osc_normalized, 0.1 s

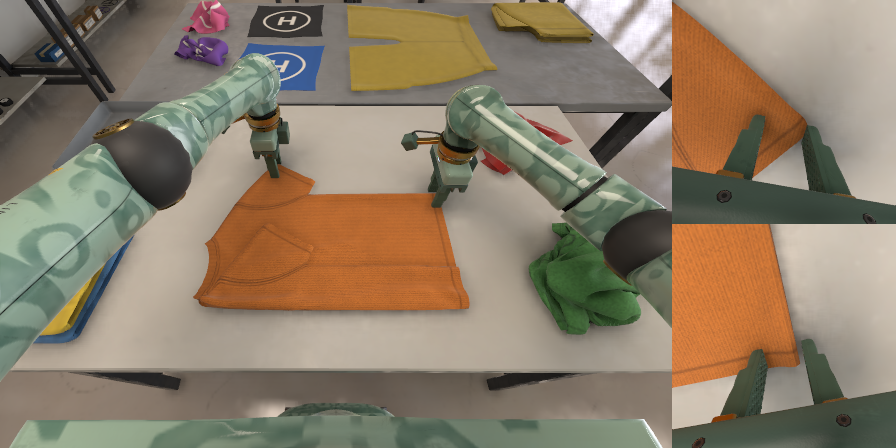R 566 -219 18, 1 0 -100, 100 0 1, 34. L 655 143 18, 0 -1 -100, 100 1 0, 36. Base. Head 0 56. Camera 157 0 513, 56 0 -83, 0 -100 0

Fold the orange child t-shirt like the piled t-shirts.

[-0.001, 0.000, -0.008, 0.000, 0.000, 0.000, 0.39, -0.001, 0.000, -0.008, 0.000, 0.000, 0.000, 0.34, 0.000, 0.000, 0.000, 0.000, 0.000]
